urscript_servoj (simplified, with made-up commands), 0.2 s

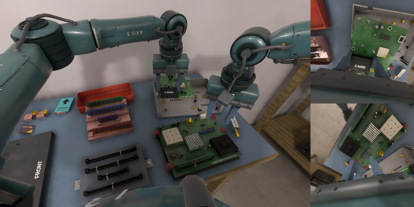R joints 124 26 -123 106 -63 67 75, 425 -97 115, 0 1 -100, 15 99 0, 42. L joints 98 19 -94 75 -82 90 70, 530 69 115, -1 -1 -100, 24 -97 1, 61. Torso joints 404. Base. Camera 110 19 436, 70 17 -69, 23 -97 0
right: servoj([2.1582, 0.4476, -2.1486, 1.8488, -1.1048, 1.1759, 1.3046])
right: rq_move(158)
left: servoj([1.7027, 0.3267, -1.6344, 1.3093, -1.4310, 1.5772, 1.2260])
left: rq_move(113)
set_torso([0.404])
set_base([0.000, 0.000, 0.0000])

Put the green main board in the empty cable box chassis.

left: servoj([1.6579, 0.2468, -1.6564, 1.1650, -1.4619, 1.5356, 1.2555])
left: rq_move(137)
set_base([0.000, 0.000, 0.0002])
